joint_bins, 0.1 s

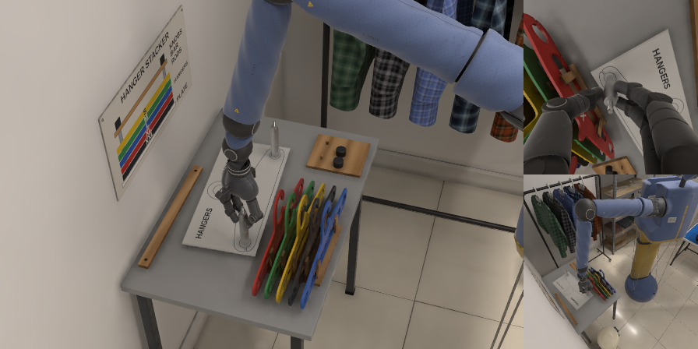R joints -48 118 -36 98 -2 10 -161, 338 -860 899, -1 -1 -100, 5 -100 1, 16, tips 0 -23 178, 15 14 179, -15 16 179. Torso joints 925. Base. Camera 1211 302 2504, -45 -55 -71, -75 66 -3

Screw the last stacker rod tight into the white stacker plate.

136 123 129 128 117 127 162 0 128 133 126 128 124 127 128 124 126 128 128 128 128
